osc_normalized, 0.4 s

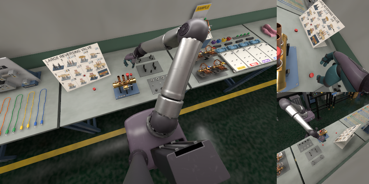R 597 25 150, -1 1 -100, 69 73 0, 38, tips 15 21 124, 24 73 125, 6 73 125, -10 41 66, -22 39 60. Base. Camera 4 134 823, 44 -14 -89, -30 -95 0

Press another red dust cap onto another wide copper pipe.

[0.077, -0.028, -0.476, -0.004, -0.003, 0.052, 0.22, 0.000, 0.000, 0.000, 0.000, 0.000, 0.000, 0.000, 0.000, 0.000, 0.000, 0.000, 0.000, 0.000, 0.000, 0.000, 0.000, 0.000, 0.000]
